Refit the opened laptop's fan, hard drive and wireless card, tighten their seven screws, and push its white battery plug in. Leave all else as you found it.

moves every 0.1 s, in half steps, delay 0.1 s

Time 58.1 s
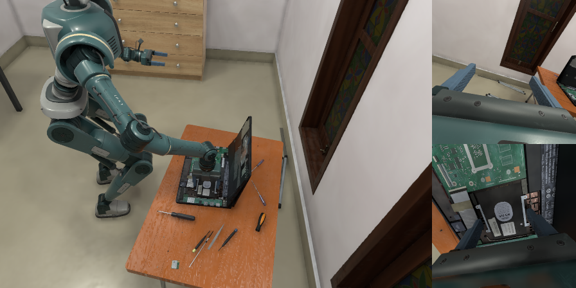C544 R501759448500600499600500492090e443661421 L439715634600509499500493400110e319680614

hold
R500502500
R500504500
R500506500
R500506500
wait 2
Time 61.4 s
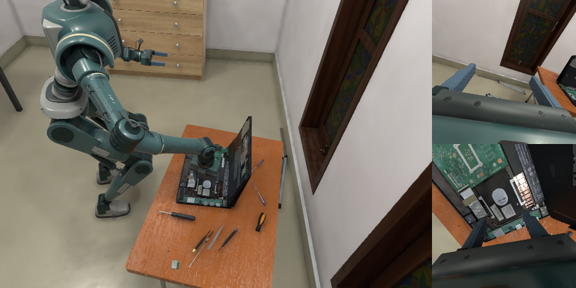C544 R498747438502600506587501451061e436653411 L439715634600509499500493400110e319680614

R461516394507590503500
R451512385502584505500
R444508382498578505500
R440502382496572505500
R436498385496566505500
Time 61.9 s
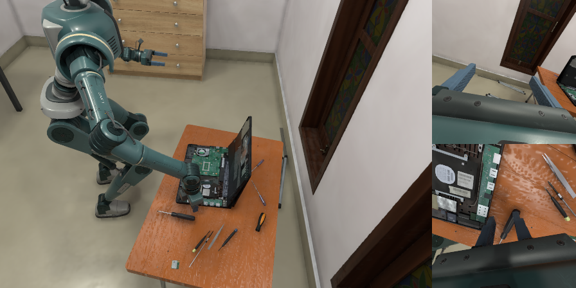C544 R484750409502600506530505405035e426645403 L439715634600509499500493400110e319680614

R436496394494558504500
R443494408494550504500
R456494432494536504500
R472494454497524503500
R487498481
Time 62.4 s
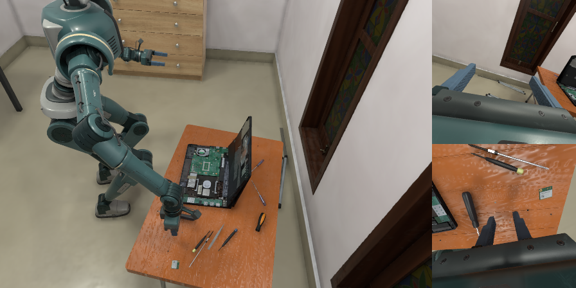C544 R471748388500600501490501401035e420639400 L439715634600509499500493400110e319680614

R494500493
hold
hold
B500499500
B498496501
B494490504
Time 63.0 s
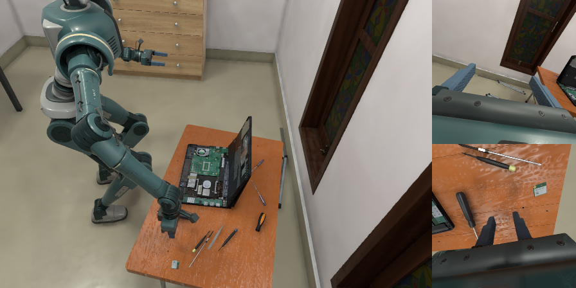C544 R471748386500600500489500401035e420638399 L439715634600509499500492400110e319680613

B489482507
B486475510
B483470512
B481467513
B481466513
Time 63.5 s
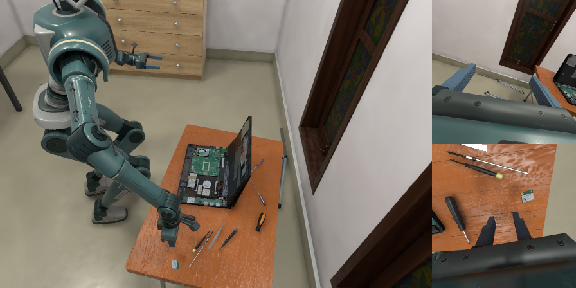C544 R472748376500600500493500400035e420638387 L431715621600509503503493400110e312680597

B482467513
B483469512
B485474511
B488480508
B492486506
